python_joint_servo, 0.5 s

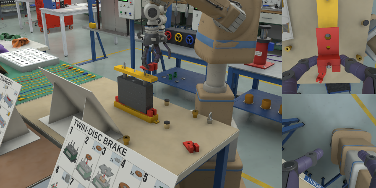R joints 106 55 -125 123 -67 -4 -25, 303 -348 946, 0 0 -100, -100 0 0, 64, tips 0 -19 146, 0 62 147. L joints 126 32 -118 119 -69 22 -137, 345 237 1082, 0 0 -100, -66 -75 0, 33, tips 0 25 145, 0 -25 146. Torso joints 585. Base. Camera 324 1530 1510, 5 -91 -40, -100 -5 -1
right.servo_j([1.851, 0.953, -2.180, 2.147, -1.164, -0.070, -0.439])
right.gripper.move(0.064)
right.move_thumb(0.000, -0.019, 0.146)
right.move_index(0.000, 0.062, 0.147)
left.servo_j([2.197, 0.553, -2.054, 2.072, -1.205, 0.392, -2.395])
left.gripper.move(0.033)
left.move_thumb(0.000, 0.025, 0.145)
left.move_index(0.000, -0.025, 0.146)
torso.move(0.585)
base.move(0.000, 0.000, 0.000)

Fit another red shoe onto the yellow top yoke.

left.servo_j([2.165, 0.554, -2.064, 2.076, -1.192, 0.353, -2.391])
left.gripper.move(0.018)
left.move_thumb(0.000, -0.004, 0.133)
left.move_index(0.000, 0.016, 0.124)
